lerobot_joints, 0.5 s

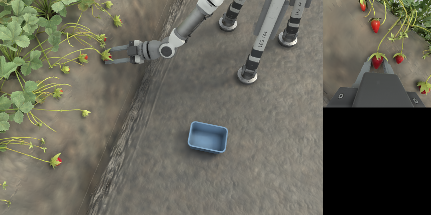R joints 32 118 -23 29 80 -38 -55, 479 -556 296, 19 -91 -36, -83 -35 43, 33. Torso joints 19. Camera 1205 -158 1378, -47 -11 -88, -30 95 4
{"j1.pos": 32.1, "j2.pos": 117.6, "j3.pos": -22.6, "j4.pos": 28.5, "j5.pos": 79.8, "j6.pos": -38.2, "j7.pos": -55.3, "grip.pos": 41, "t1.pos": 18.5}

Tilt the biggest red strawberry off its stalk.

{"j1.pos": 26.9, "j2.pos": 100.2, "j3.pos": -23.0, "j4.pos": 55.9, "j5.pos": 72.4, "j6.pos": -25.4, "j7.pos": -43.9, "grip.pos": 38, "t1.pos": 18.5}
